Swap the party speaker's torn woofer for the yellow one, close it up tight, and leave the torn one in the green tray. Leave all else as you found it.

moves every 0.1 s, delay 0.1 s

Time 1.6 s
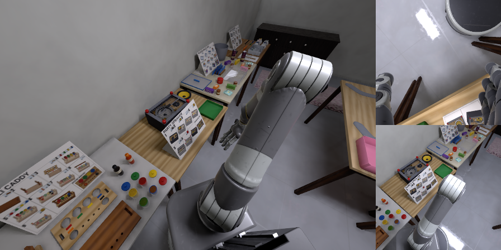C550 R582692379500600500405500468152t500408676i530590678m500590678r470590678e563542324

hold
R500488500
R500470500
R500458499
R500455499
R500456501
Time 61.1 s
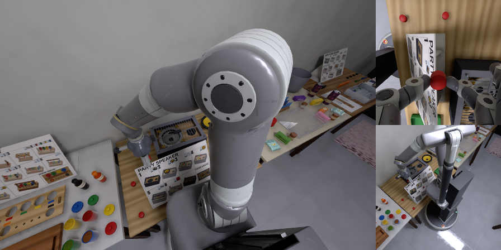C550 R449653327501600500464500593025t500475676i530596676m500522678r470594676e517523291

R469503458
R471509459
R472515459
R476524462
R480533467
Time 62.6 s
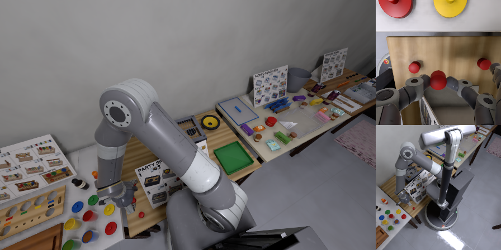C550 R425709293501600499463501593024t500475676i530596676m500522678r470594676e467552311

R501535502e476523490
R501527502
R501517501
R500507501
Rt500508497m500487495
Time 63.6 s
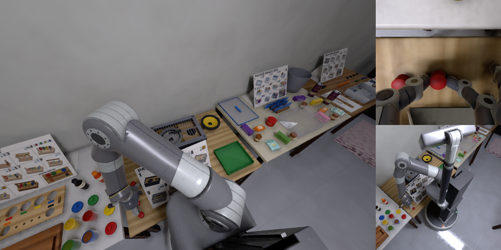C550 R425727293500600500463500593026t500474676i530597676m500523678r470596676e454564307

Rt500498500i500499501m500502500
Rt500497500m500503500
Rt500497499
R500491500t500499499i500505497r500506498
R501476500i500514492m500501500r500515492
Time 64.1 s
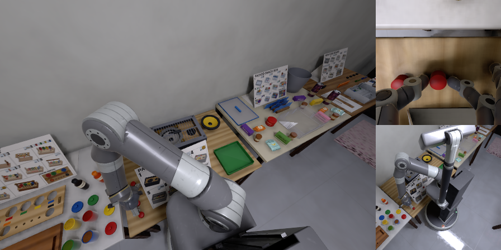C550 R425727293500600500463500593033t500471676i530596676m500526678r470594676e454564307

R501461500i500516491r500521488
R501452500i500515490r500520488
R498449504t500499500i500511492r500516489
R496448509i500509492r500509493
R494451517i500509493r500505496e538478514
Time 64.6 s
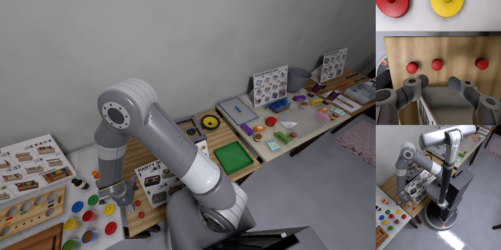C550 R424703294500600500463499593033t500471676i530617664m500527678r470621660e469550310

R490457526e533485515
R487465536e526491515
R486472542i500501499r500501499e519497517
R486480547e513503519
R487487551e509507519
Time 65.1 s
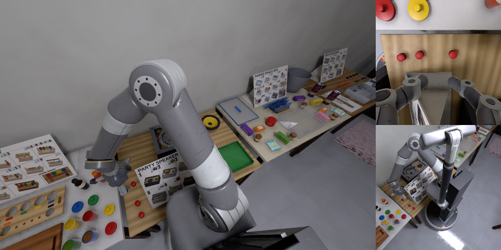C550 R419683312500600500463500593034t500470676i530624658m500527678r470624657e485542317

R490492553500500500500e507509520
R493494553e506510520
R497497553e506511520
R501499554
R506500553
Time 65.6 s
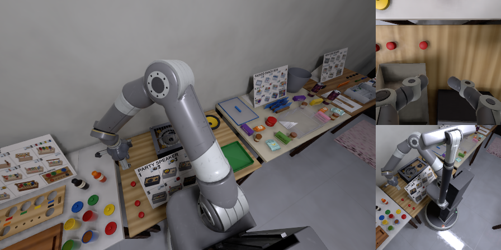C550 R415679341500600499463501593034t500470676i530624657m500527678r470624657e490547328

R512500552
R518499550
R523500548
R529500545
R534499541e523501512
